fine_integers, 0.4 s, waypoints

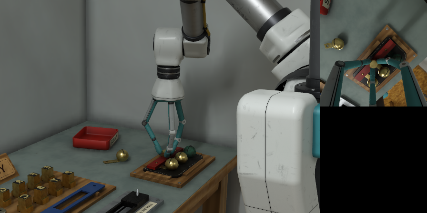R 536 -400 42, -1 0 -100, -94 -33 1, 18, tips 0 -16 199, 14 8 199, -15 5 199. Base. Camera -209 690 534, 56 -79 -27, -81 -58 3
53630,-39994,4176,25597,-18128,-83,1837,0,-1561,19852,1360,805,19925,-1459,478,19898,0,0,0

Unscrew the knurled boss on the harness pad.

53651,-40024,4203,31331,-1983,-28,366,0,-460,19479,-263,-250,19250,465,-78,19223,-3,-4,0
